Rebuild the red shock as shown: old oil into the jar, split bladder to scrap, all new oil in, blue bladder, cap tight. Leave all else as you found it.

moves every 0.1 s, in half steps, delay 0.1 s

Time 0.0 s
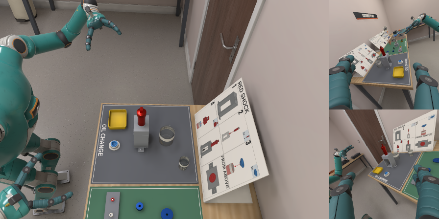C551 R429683329562521576566538435126t500425646i512574647m488574647e343728286 L444671479540513409415543469126t500575645i512426647m488426647e375722540

hold
R500494500 L500494500
R498482500e518500504 L498480500e502484496
R498466500500500498500e528494507 L496462500500500498500e500466492
R498452498e528480505 L496448500e498452492
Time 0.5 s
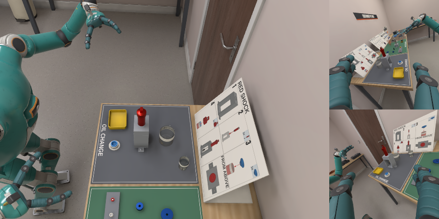C551 R428680329562520576567537435126t500425646i512574647m488574647e345727286 L443667479540513409415543469126t500575645i512426647m488426647e376720540

R498444498500500498500e526468500 L498442498502500498500e500444494
R498444500e520464500 L498442498e500444494
R498450500e516464502 L498448498e494448492
R498454500500500500500e512464502 L498454500500500500500e490450490
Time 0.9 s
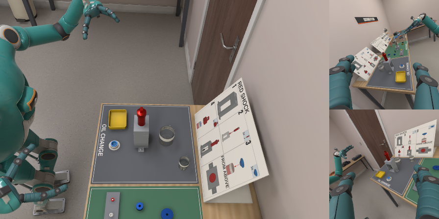C551 R428667328562519576567537436126t500425646i512574647m488574647e351719287 L443653479540513409416544469126t500575645i512426647m488426647e375706538

R498458500e508466504 L498458500500500498500e488452488
R498460500e508466504 L498458500e486452488
R500462500e508466504 L500460500e486450488
R502466500e506466502 L502468500500500502500e484452486
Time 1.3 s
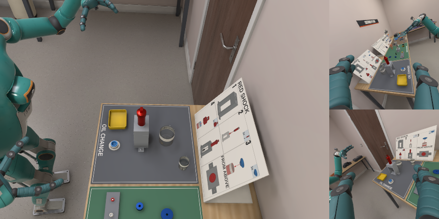C551 R427659328562519576567536436126t500425646i512574647m488574647e353713287 L442644479540512409416545469126t500575645i512426647m488426647e373698536

R506476500500500502500e502472504 L506482500500500504500e480460482
R508492500500500504500e500482504 L510502502500500504500e482474484
R506506502e500492504 L510512502500498504500
R504508502498500504500
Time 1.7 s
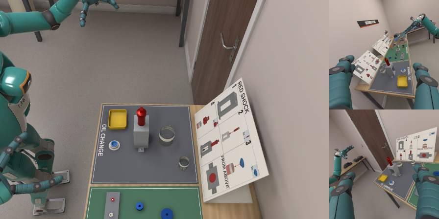C551 R429655329562520576567538436126t500425646i512574647m488574647e354708289 L444642479540513409415543469126t500575645i512426647m488426647e369689532

L500498500500500500500
hold
hold
E507505
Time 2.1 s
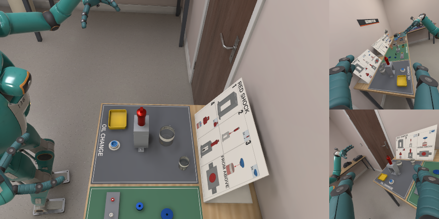C551 R429656329561521576567538436126t500425646i512574647m488574647e354707288 L444643479540513409415543469126t500575645i512426647m488426647e369689532

E526517
E545530
E551533
E537524
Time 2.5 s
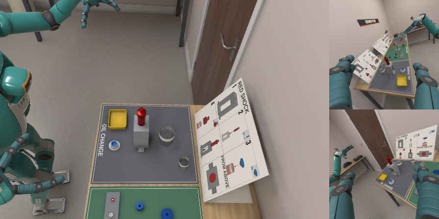C551 R429655329561521576567538436126t500425646i512574647m488574647e354707288 L444642479540513409415543469126t500575645i512426647m488426647e369689533

hold
hold
hold
hold
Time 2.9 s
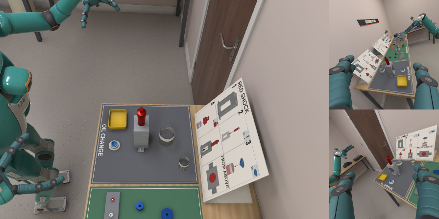C551 R429655329562521576567538436126t500425646i512574647m488574647e354707288 L444642479540513409415543469126t500575645i512426647m488426647e369689533

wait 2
B501499499
B507495492
B516487481
B526478470
B532472463
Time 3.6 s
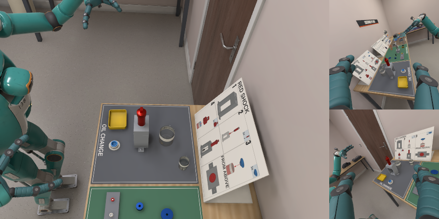C551 R429655325564521574565537434126t500425646i512574647m488574647e354707286 L448642475538513408415543471126t500575645i512426647m488426647e376689530

B535470461
B532472463
B526477470
B517486480
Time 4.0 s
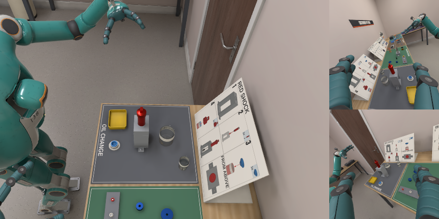C551 R437656302572521566556538426126t500425646i512574647m488574647e356707273 L475643449526513404411543482126t500575645i512426647m488426647e411689512

hold
hold
hold
hold
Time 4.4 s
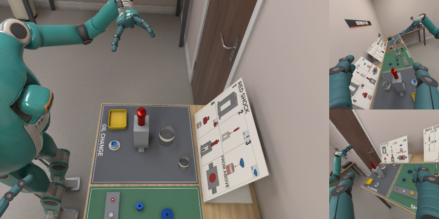C551 R437655298574521564555538425126t500425646i512574647m488574647e356707271 L478642444523513404411543484126t500575645i512426647m488426647e414689510

hold
hold
hold
L498500502
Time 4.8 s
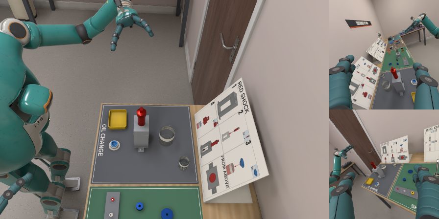C551 R437656299574521564554538425126t500425646i512574647m488574647e356707272 L478642444524513404411543484126t500575645i512426647m488426647e414689510

hold
hold
hold
hold
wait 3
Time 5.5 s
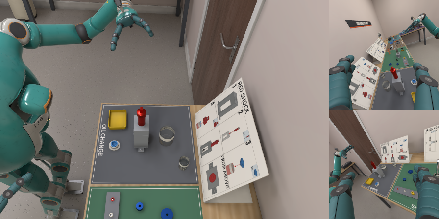C551 R437655299574521564555538425126t500425646i512574647m488574647e356707272 L478642444524513404411543484126t500575645i512426647m488426647e414689510

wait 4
R500500502t500505500i500495500m500495500
R502500504t500512500i500488500m500488500
hold
Rt500510499i500489499m500489499
Rt500507500i500489500m500489500
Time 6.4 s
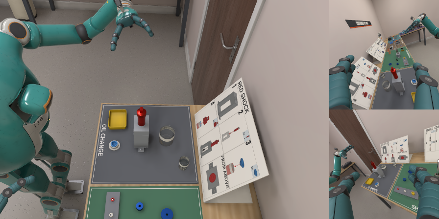C551 R437655299574521564555538425109t500436646i512562647m488562647e356707272 L478642444524513404411543484126t500575645i512426647m488426647e414689510

Rt500506500i500489500m500489500
Rt500506500i500488500m500488500
Rt500506500i500489500m500489500
R500500500502500502500t500507500i500489500m500489500
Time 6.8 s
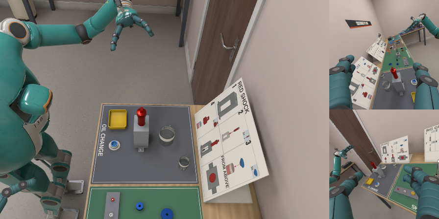C551 R437655299574521564555538425089t500444646i512549647m488549647e356707272 L478642444524513404411543484126t500575645i512426647m488426647e414689510

R504502502504500504500t500508500i500488500m500488500
R508502506508498506500t500509500i500488500m500488500e512504502
R512502508512496508500t500509500i500495500m500495500e520506502
R514504512516496512500t500509500i500495500m500495500e522506502
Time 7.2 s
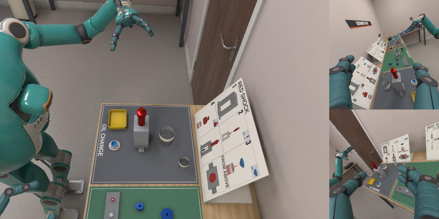C551 R438655300572521566554543427067t500453646i512536647m488536647e357707272 L478642444524513404411543484126t500575645i512426647m488426647e414689510

R518506516518496516500t500509500e524504503
R520502518522496518500t500502500i500499500m500499500e530504505
R524504523524494523500t500512498i500489498m500489498e536504505
R527506529525492527500t500505500i500499500m500499500e542504505
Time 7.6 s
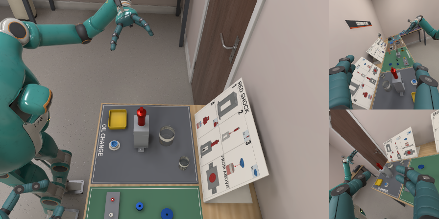C551 R442656304567520571550559437056t500461646i512534647m488534647e363708272 L478642444524513404411543484126t500575645i512426647m488426647e414689510

R531504533527492529500t500512498i500492499m500492499e546504505
R531504537529490533500t500499501i500504501m500504501e548502507
R533504541529490539500e554500509
R533502547527490541500t500496501e558496511
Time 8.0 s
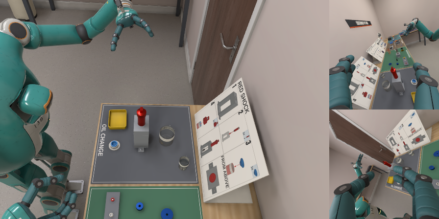C551 R448657312557518580537581455043t500469645i512529646m488529646e372709274 L478642444524513404411543484126t500575645i512426647m488426647e414689510

R535504553527488545500e560496513
R535502557525488549500e564492513
R535500563523488553500e568488516
R535500567521488556500e568484518
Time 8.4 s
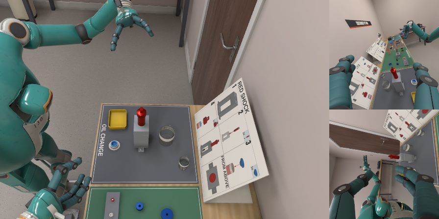C551 R456658324543520588508596474050t500466646i512532647m488532647e386708276 L478642444524513404411543484126t500575645i512426647m488426647e414689510

R532498571517488560500e570480520
R528498575513488562500e572476522
R526498579507490564500e569472524
R522498583503492566500e569468526
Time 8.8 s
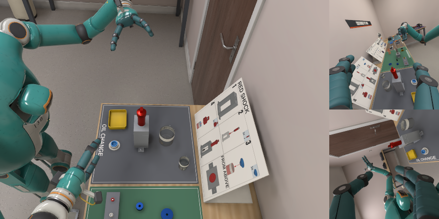C551 R462658340524525594465592484050t500466646i512532647m488532647e401704281 L478643444524513404411543484126t500575645i512426647m488426647e414689510

R518498582496494568500e569462528
R516502582490496570500e567460528
R512498582486500568500e565452529
R508500580480504568500e561450531
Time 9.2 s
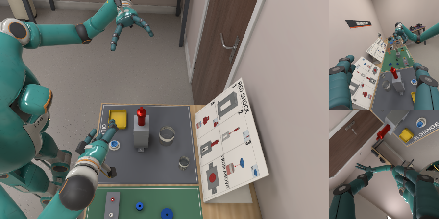C551 R465658358504537593425563478050t500466646i512532647m488532647e416696287 L478642444524513404411543484126t500575645i512426647m488426647e414689510

R504502578475508565500e557446533
R504506574471512563500e553444533
R502506568465518559500e551440533
R501508562463522557500e545438533
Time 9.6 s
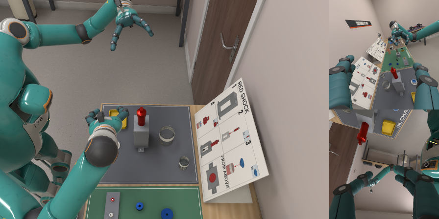C551 R466659374488552584404516477050t500466646i512532647m488532647e429684294 L478642444524513404411543484126t500575645i512426647m488426647e414689510

R501508556461526553500
R501508550457530547500
R501510544455536543500
R501510536455540539500e525432531
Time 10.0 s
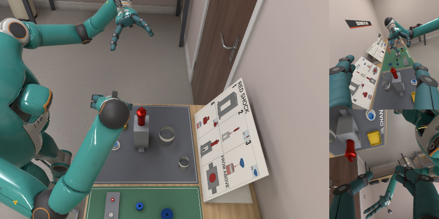C551 R466662385480570568403474499050t500466646i512532647m488532647e438671302 L478642444524513404411543484126t500575645i512426647m488426647e414689510

R503510530455544535500e521430528
R508508522457546529500e517432528
R510506516459546523500e513436528
R510502510460548519500e509438528
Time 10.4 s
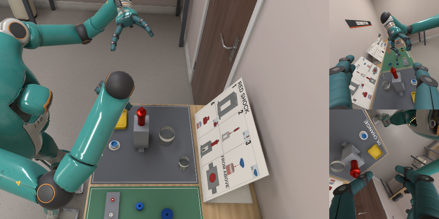C551 R467664391480585549419458541050t500466646i512532647m488532647e443656309 L478643444524513404411543484126t500575645i512426647m488426647e414689510

R510500506462550515500e505440528
R512500502464550511500e503444526
R514496498466550507500e499446524
R516496496470548503500e498450522
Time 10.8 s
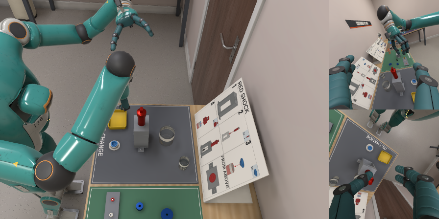C551 R470665391485594530446467577050t500466646i512532647m488532647e445643315 L478642444524513404411543484126t500575645i512426647m488426647e414689510

R514492494474546499500e496452520
R512492490476544499500e496458518
R512490488478540500500e496460516
R514488490482536498500e494464516
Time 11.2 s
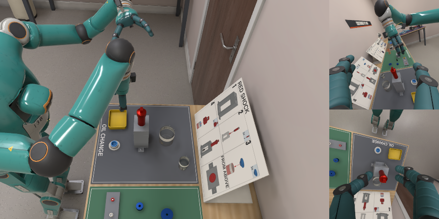C551 R473663389492599515476484596050t500466646i512532647m488532647e444633319 L478642444524513404411543484126t500575645i512426647m488426647e414689510

R512488490484532496500e494468514
R510488490486528494500e492470510
R508494490488526496500e496478508
R506490492492522496500e496482508
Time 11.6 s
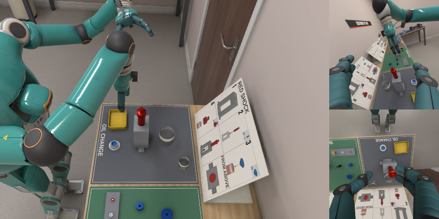C551 R476661387498600504499496600050t500466646i512532647m488532647e443626322 L478642444524513404411543484126t500575645i512426647m488426647e414689510

R506494494494516498500e496488506
R504494496496510498500
hold
hold
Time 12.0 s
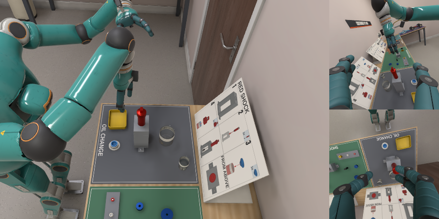C551 R477660386500600500510500600050t500466646i512532647m488532647e442623323 L478642444524513404411543484126t500575645i512426647m488426647e414689510

R500498500
hold
hold
R508512506e500494508
R518526516e500490516
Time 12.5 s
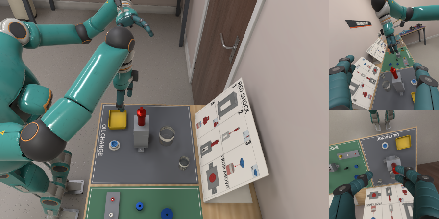C551 R477660386500600500510500600050t500466646i512532647m488532647e442623323 L478642444524513404411543484126t500575645i512426647m488426647e414689510

R531542529e503492534
R543558539e511510548
R547564543
R547566541
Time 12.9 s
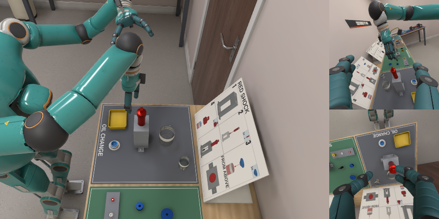C551 R483668391499600500510500600050t500466646i512532647m488532647e442622330 L478642444524513404411543484126t500575645i512426647m488426647e414689510

R535550531
R522530520
R510514508
R504506502
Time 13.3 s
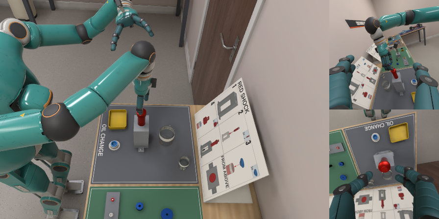C551 R491679398499600500510500600050t500466646i512532647m488532647e445629340 L478642445524513404411543484126t500575645i512426647m488426647e414689510

hold
hold
hold
R498508498t500503499i500498499m500498499
R496520498t500508499i500494499m500494499
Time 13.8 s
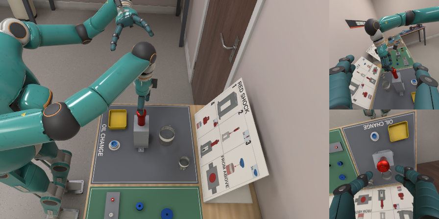C551 R492680398500600500510500600050t500466646i512532647m488532647e445629341 L478642445524513404411543484126t500575645i512426647m488426647e414689510

R496532496t500504499i500497499m500497499
R494538496t500509498i500493499m500493499
R494536496t500499501i500500501m500500501
R496528498t500498501i500501501
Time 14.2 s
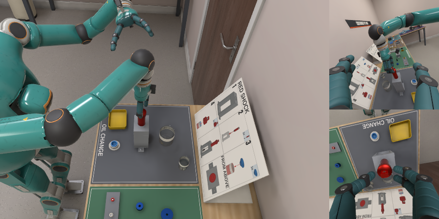C551 R490687398500600500510500600037t500473644i512527646m488527646e446632338 L478642444524513404411543484126t500575645i512426647m488426647e414689510

R500520500
R500512500m500501500
R500504500
hold
